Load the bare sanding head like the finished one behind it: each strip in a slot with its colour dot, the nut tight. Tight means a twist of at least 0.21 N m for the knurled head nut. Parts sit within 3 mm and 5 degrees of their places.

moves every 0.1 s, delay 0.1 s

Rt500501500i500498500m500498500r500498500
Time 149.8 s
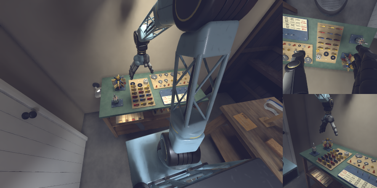C551 R499636414500600500403500474152t500408676i530590678m500590678r470590678e532508320

Rt500492495i500501498
Rt500508503m500483505r500483505
Rt500525509i500499499m500483505r500483505
Rt500525509i500496500m500483504r500483504
Rt500525508i500495501m500483503r500483503
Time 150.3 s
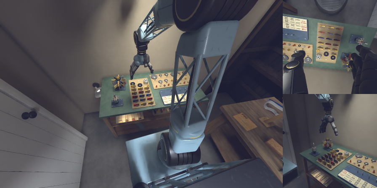C551 R499636414500600500403500474142t500412678i530590677m500578682r470578682e532508320

Rt500526505i500494501m500483502r500483502
Rt500522504i500494501m500483502r500483502
Rt500517502m500483501r500483501
Rt500511500i500496500m500483500r500483500
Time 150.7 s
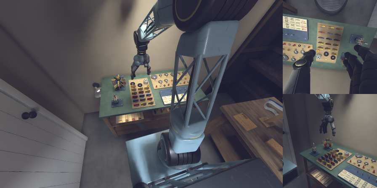C551 R499636414500600500403500474088t500445687i530582678m500556685r470556685e532508320

Rt500508499m500483499r500483499
Rt500507499m500483499r500483499
Rt500509498m500486498r500484498
Rt500510498m500489498r500487498
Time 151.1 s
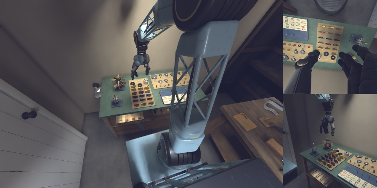C551 R499636414500600500403500474061t500454686i530579678m500538684r470538684e532508320

R499497502500503500500t500511497r500491497
R497493505499507500500t500511496m500495497r500494497
R492500514499517501500t500511496m500496497r500495497
R486514526498531502500t500511495m500496497r500495497
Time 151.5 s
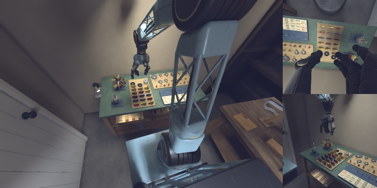C551 R498634415500600499402500481035t500467683i530579678m500526681r470524681e531509322

R482530535497541503500t500511495m500495497r500496497
R480540538497546503500t500510495r500497498
R479546537498548504500
R478549538499549504500
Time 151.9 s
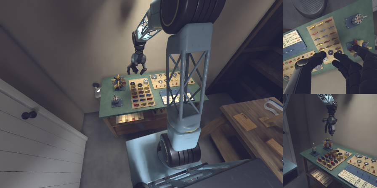C551 R492645427496600496405497532020t500478678i530579678m500521678r470519678e526516336

R479552539500549505500
R478553539501549505500
R481553535502545505500
R485554527502535504500
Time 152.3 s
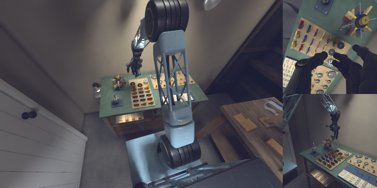C551 R482666444489599500450495586016t500481676i530579678m500521678r470519678e516530353

R491554517502522502500
R496553507502510501500
R499550502
R501544500
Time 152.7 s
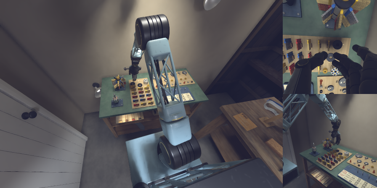C551 R478691452487599506484492598016t500481676i530579678m500521678r470519678e508545367

R501534500
R500520500
R500509499
hold
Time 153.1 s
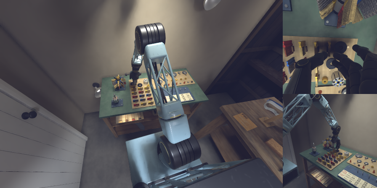C551 R478703452487599506484492598016t500481676i530579678m500521678r470519678e507550371

hold
hold
R501500499
R502502498
R502510499
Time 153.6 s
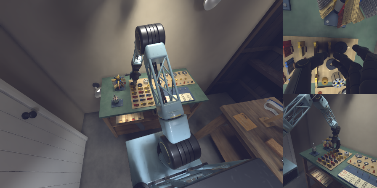C551 R478704452487599507484491598016t500481676i530579678m500521678r470519678e507551371

R501517499
R501518500
R500513500500501500500
R500506500
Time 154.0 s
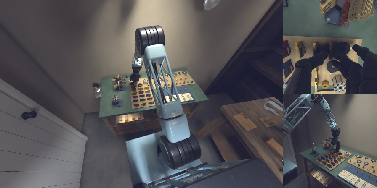C551 R479710451487599506484492598016t500481676i530579678m500521678r470519678e507554373

hold
hold
hold
Rt500506500m500491500
hold
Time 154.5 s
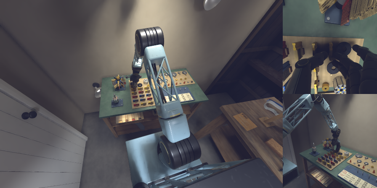C551 R478711452487599507485491598015t500481676i530579678m500520678r470519678e507555374

Rm500491499
Rm500493498
Rt500504499m500488496
Rt500506499m500488496
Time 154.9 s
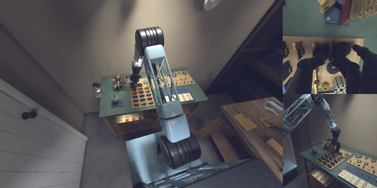C551 R478711452487599507485491598005t500485676i530579678m500514678r470519678e507555374

Rt500508498m500487495
Rt500510497m500487495
Rt500511496m500486494
Rt500512495
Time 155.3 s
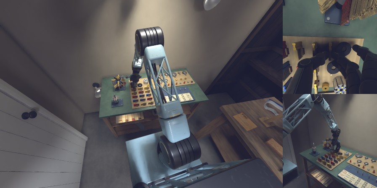C551 R478711452487599507485491598003t500486677i530579678m500513678r470519678e507555374

hold
hold
R500495500
R500486499
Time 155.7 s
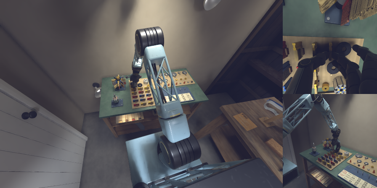C551 R478711452487599507485491598003t500487676i530579678m500513678r470519678e507555374

R497468495500504500500e495479482
R493454490500510500500e489468471
R485451482500518500500e481465463
R480457475500525500500e474468458
